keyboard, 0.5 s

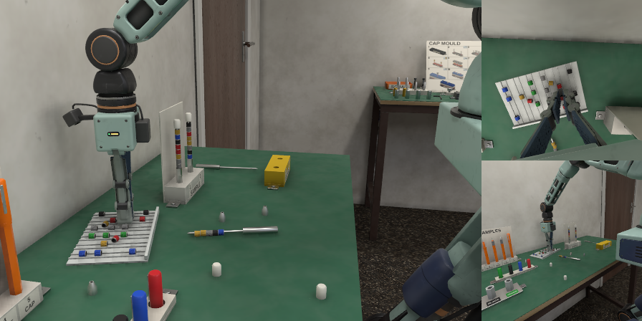R -206 313 729, 0 100 0, -9 0 100, 9. Base. Camera 340, 0 29 96, 100 0 0

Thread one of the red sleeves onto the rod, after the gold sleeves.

> d3 r15 s2 x4
